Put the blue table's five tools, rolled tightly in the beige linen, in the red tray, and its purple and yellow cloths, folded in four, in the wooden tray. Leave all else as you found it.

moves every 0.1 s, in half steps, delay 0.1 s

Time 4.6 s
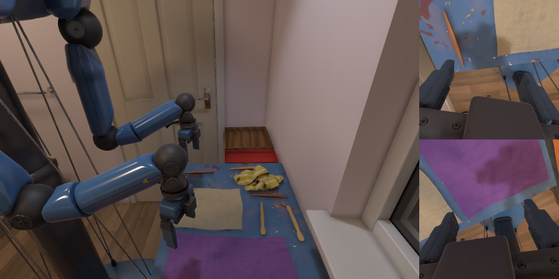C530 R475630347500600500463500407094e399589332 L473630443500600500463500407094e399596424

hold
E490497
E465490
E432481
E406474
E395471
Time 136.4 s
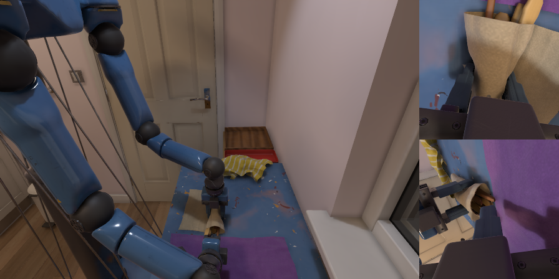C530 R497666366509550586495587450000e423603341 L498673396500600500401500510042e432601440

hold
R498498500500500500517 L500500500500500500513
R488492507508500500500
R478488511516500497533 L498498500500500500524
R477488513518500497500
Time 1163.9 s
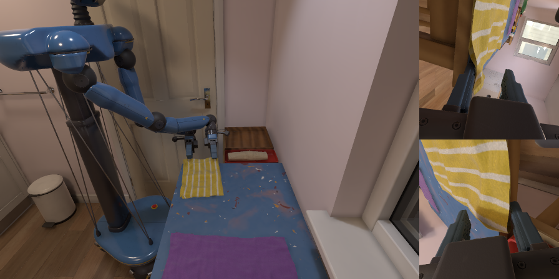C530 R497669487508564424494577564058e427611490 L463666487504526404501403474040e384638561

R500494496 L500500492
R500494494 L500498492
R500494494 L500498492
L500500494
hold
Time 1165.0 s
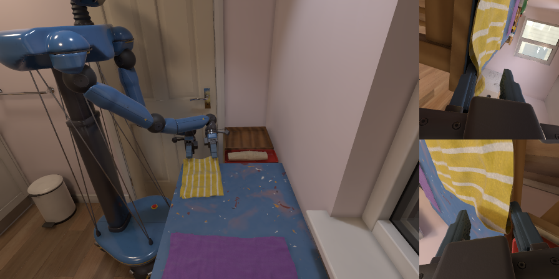C530 R497667486508564424494577564057e426612489 L463666485504526404501403474035e384638561

hold
hold
R500500502500500500493 L500500500500500500495
R500502504 L500502502
R498504504500500500493 L500504502500500500495
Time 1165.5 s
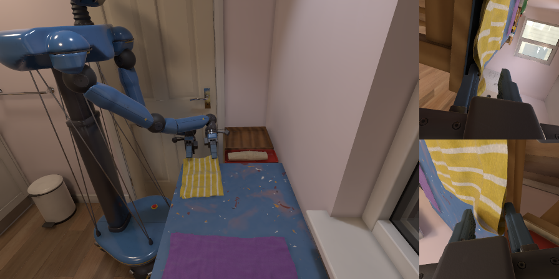C530 R497668486508564424494577564044e427612489 L463666485504526404501403474030e384638561

R498504504 L498506502
R498504506500500500493 L498504502500500500495
R500504506 L500504502
R500504506500500500493 L500506500500500500495
R498504504 L500506500
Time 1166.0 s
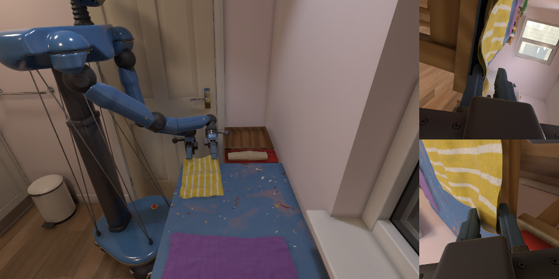C530 R497669487508564424494577564023e428610490 L463668486504526404501403474015e385638561

R498504504500500500493 L500504502500500500495
R498506506 L500504502
R500504506500500500494 L498504500500500500497
R500504504 L498504500
R498504504500500500496 L500504502500500500497
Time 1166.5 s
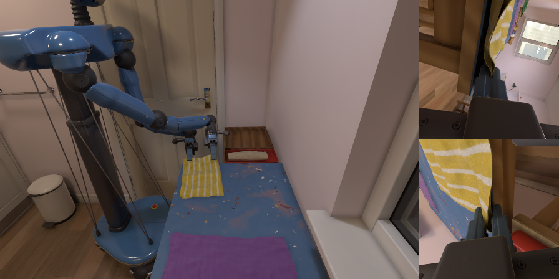C530 R497670489508564424494577564012e429609492 L463669486504526404501403474003e385638561

R498504504 L500504502
R500504504500500500496 L500504500
R500502504 L500504500500500500504
hold
R500500500
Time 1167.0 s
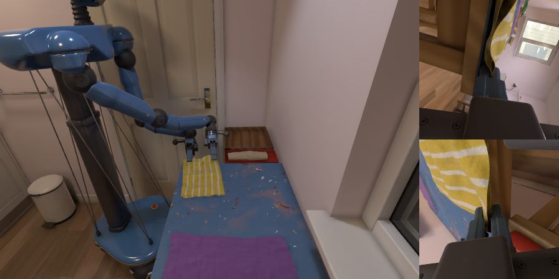C530 R496671490508564423494577564011e429607493 L463670486504526404501403474002e385638561

R500500500
R500500500
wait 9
R500496500 L498496500
R500486500e498490498 L498486500e498488500
R500472500e498474500 L500472500e500472500
R498460500e498466498 L500460500e500462500
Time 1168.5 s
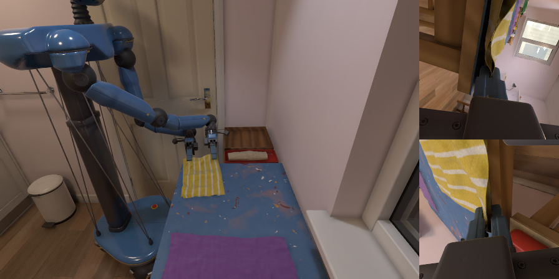C530 R497667490508564424494577564011e429605493 L463665486504526404501403474002e385635561

R498450500e494468496 L500450500e496460500
R500454500e496466498 L498454500e498460500
R500462500e500462500 L498462500e498462500
R500464500e500464500 L500464500e500462500
R500462500e498464498 L502464500e500462500
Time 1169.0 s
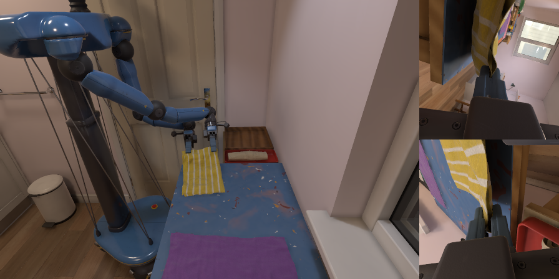C530 R497656490508564424494577564011e429595492 L463655487504526404501403474002e384624561

R498464500e500462500 L500464500e500462500
R498464500e500462500 L500464500e500462500
R500464500e500462500 L500464500e500462500
R500464500e500462500 L500464500e500462500
R500470500e502458502 L500470500e500462500
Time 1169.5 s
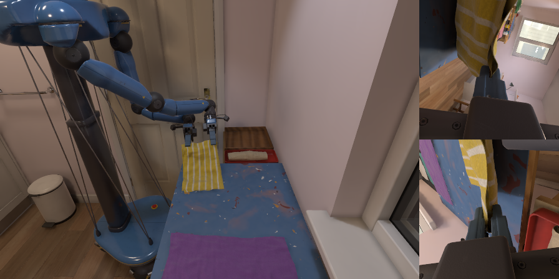C530 R496645490508564424494577564011e429584492 L463644487504526404501403474002e385614561

R500484500e504468502 L500484500e502472500
Re502486500
hold
hold
hold
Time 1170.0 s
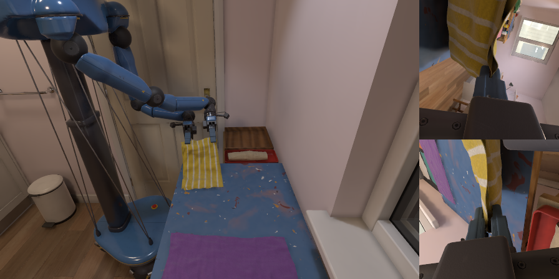C530 R496644490508564424494577564011e429580493 L464643487504526404501403474002e385610561

R505492490506504500500 L504492496508504500500
R511486479512508501500 L509486490516506499500
R515486475514510501500 L515486487520508501500
R515486475512510501500 L515486489522510501500
R515486477512512501500 L516484491522512499500
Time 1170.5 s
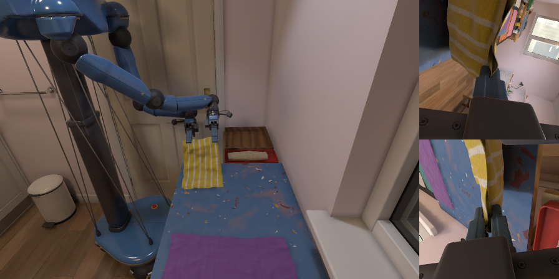C530 R499641485502571430498570571011e430582488 L466640484498540408499408460002e390610559

R515484477514514501500 L514484491520512497500
R513484479514514501500 L514484493520512497500
R511484477512514501500 L514484495520514497500
R513484477512514499500 L514486495520514495500
R513484477514516497500 L514486495520514493500
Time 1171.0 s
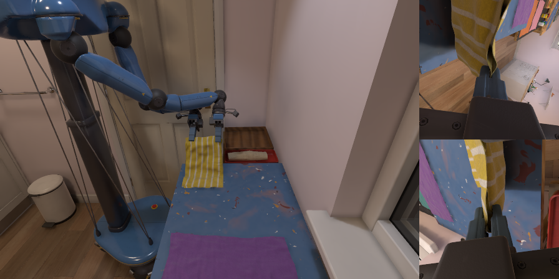C530 R503637479492579440507561579011e435580482 L470636483489557418490418444002e401607555

R511484477514516497500 L514484495520516491500
R511484479514516497500 L514484495519516489500
R511484479514518495500 L514486499519516489500
R509484480514518495500 L514484501519516487500
R507486480514518493500 L512484501519516487500
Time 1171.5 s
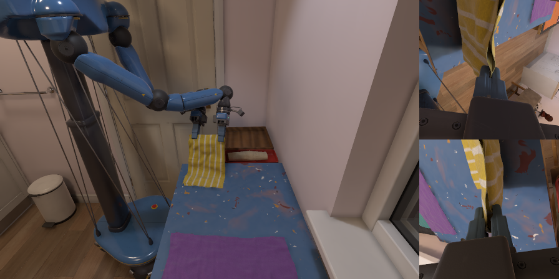C530 R506633473487587453523549584011e438579476 L474632482484572433473431433002e410604550

R505486482514518491500 L512484501517516485500
R505484482514518491500 L514486501517516483500
R505484482514518491500 L512486503519516483500
R503486484515520489500 L514484505519516481500
R503486486515520489500 L512486505517516479500
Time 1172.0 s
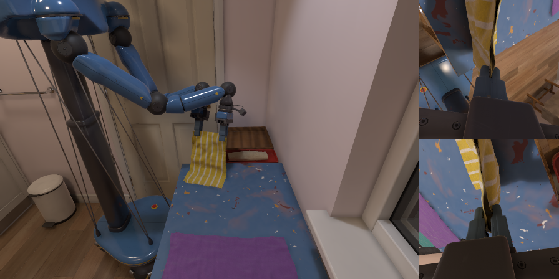C530 R508629468488594468543534584011e438582469 L478628483488585449452450428002e416601545

R501484486515518487500 L512484505517516479500
R499484486515520487500 L512484507519514479500
R499486488515520485500 L512486507519514479500
R499484490515520485500 L512486509517516477500
R495484490515518485500 L510484509517516475500
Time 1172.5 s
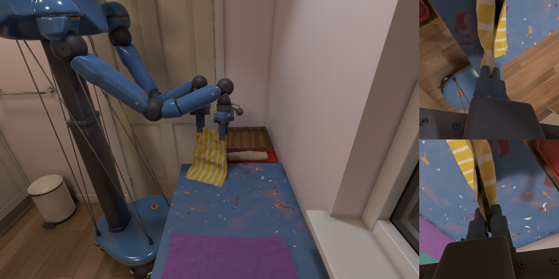C530 R508625464496599485562514577011e434587463 L482624485500594465434474430002e417599541

R496484492513518483500 L511484511517514475500
R494486494513520481500 L511486511517514475500
R494486496515520481500 L511486513517514475500
R494486496515518481500 L509484514517514475500
R492486496515518481500 L509484514517514473500
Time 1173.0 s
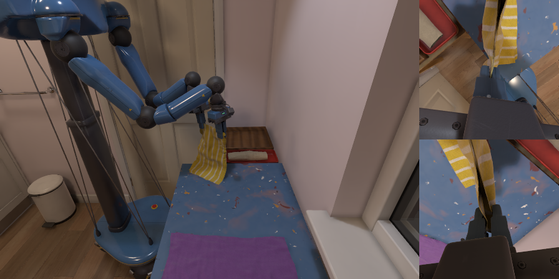C530 R507620463512599498575492565011e426593459 L485620488519596479421502438002e414600539

R490486501515518481500 L509486514517514473500
R490484501513518479500 L509486516515514473500
R488484503513518479500 L509484516515512473500
R488486505513518479500 L507486518515512475500
R488486505509518484500 L507486518511516481500
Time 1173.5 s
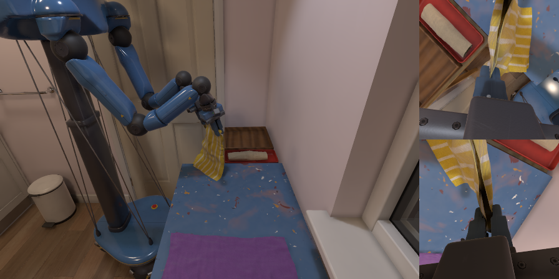C530 R504616463532594507582469548011e415600456 L488616492541590489418531451002e408603540

R486486507507516490500 L505486516507518488500
R486486509508516492500 L505486518507518490500
R487486511508518492500 L507486518508516492500
R485486511508516492500 L505486518508516492500
R485486511508516492500 L503484520508516492500
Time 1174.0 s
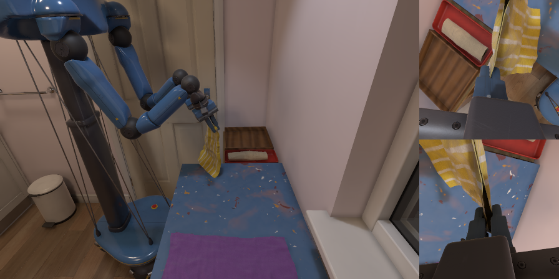C530 R500612466542590508585458532011e408603457 L489612497548587488415543468002e406604543

R483486513508516492500 L501484520508514492500
R483484513508514492500 L501484518508514492500
R483484515508514494496 L501486518508514494500
R483486515508514494504 L501486520508514494500
R483486517508512494500 L499486520508514494500
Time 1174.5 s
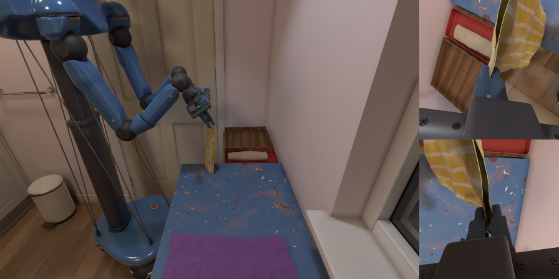C530 R495608469550586508585449516010e402606458 L490608503553584487415551484002e404605545

R483486519508512496500 L499486518508512494500
R483486517508512496500 L499486518508510496500
R483484517508510496500 L497486520508510496500
R483484519506508496500 L495484520508510496500
R481486519506508498500 L495484518506510498500
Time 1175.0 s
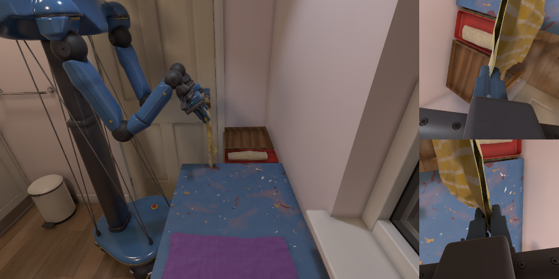C530 R490604475555583509583445502010e398607459 L489603508555582488417556498002e403606547

R481486519506508498500 L495486518506510498500
R485486519504508500500 L495488518506508498500
R491490512502504500500 L497492512
hold
hold
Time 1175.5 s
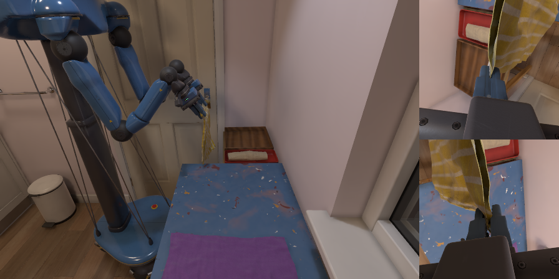C530 R487601478556582508583444497010e397607460 L488601512556582487417556503002e403606548

L500500498
hold
hold
hold
hold
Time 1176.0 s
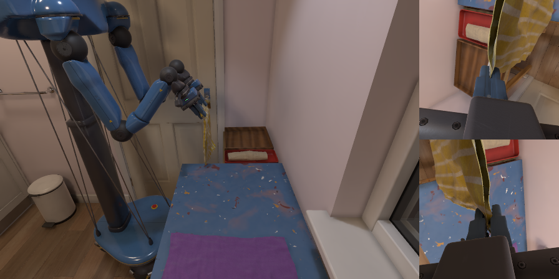C530 R487601478556582508583444497010e397607460 L488601511556582487417556503002e403606548

R500500500
hold
hold
hold
hold
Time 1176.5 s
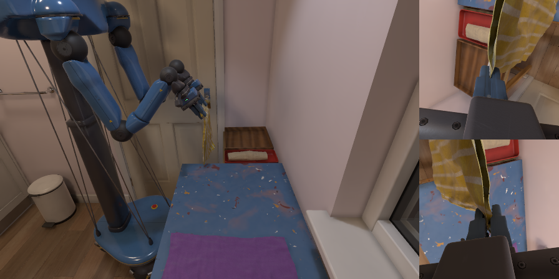C530 R487601478556582508583444497010e397607460 L488601511556582487417556503002e403606548

hold
hold
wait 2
B501500501
B506501505
B513503512
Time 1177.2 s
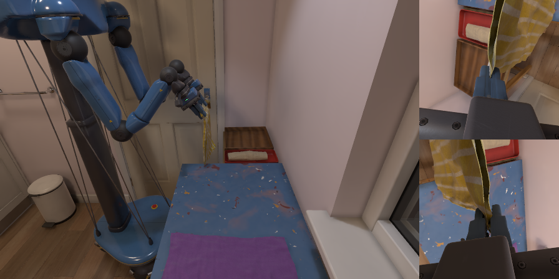C530 R487601478556582508583444497010e398607461 L488601512556582488418556503002e404606549

B519505518
B525507523
B529508527
B532509529
B532509530
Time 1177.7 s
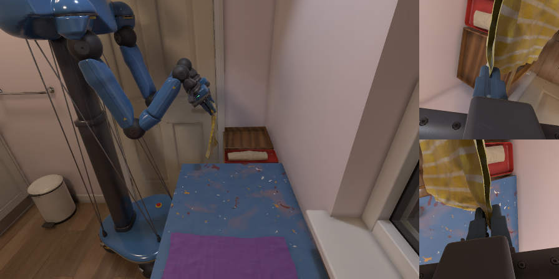C530 R505602495555582514583444505010e417607468 L503602528557582493418556495002e414606556

B532509530
B529508528
B526507525
B521505521
B516504515
